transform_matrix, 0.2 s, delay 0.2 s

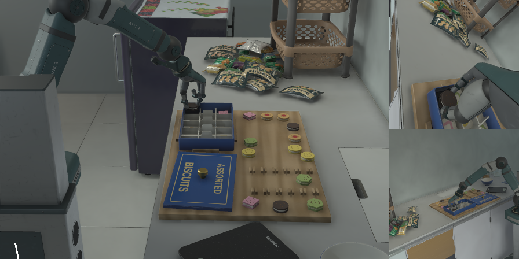R 428 -417 65, -4 6 -100, 63 -78 -7, 19, tips 15 22 124, 15 69 125, 7 44 71. Base. Camera -1228 -470 783, 90 3 -44, 2 -100 -1
matrix: 0.779 0.626 -0.036 0.428 0.627 -0.776 0.061 -0.417 0.011 -0.070 -0.997 0.065; gripper: 0.019; thumb: 0.015 0.022 0.124; index: 0.015 0.069 0.125; middle: 0.007 0.044 0.071
base: 0.000 0.000 0.000

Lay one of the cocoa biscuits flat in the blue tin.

matrix: 0.778 0.627 -0.034 0.428 0.628 -0.776 0.062 -0.418 0.013 -0.070 -0.997 0.065; gripper: 0.021; thumb: 0.015 0.020 0.124; index: 0.015 0.072 0.125
base: 0.000 0.000 0.001
